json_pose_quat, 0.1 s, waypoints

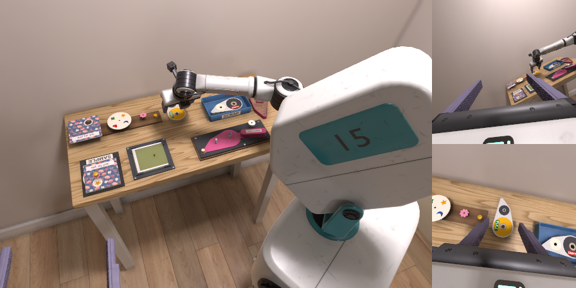R 722 -181 859, 47 -22 -86, -42 -91 0, 84. L 349 382 1202, 84 -53 -9, -53 -78 -33, 128. Base. Camera 89 349 1667, 39 -48 -78, -75 -67 4
{"right": {"position": [0.722, -0.181, 0.859], "rotation": [0.058, 0.941, -0.207, 0.262], "gripper": 0.084}, "left": {"position": [0.349, 0.382, 1.202], "rotation": [0.078, 0.666, -0.322, 0.668], "gripper": 0.128}, "base": [0.000, 0.000, 0.000]}

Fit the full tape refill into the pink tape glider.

{"right": {"position": [0.722, -0.180, 0.849], "rotation": [0.056, 0.941, -0.204, 0.264], "gripper": 0.078}}
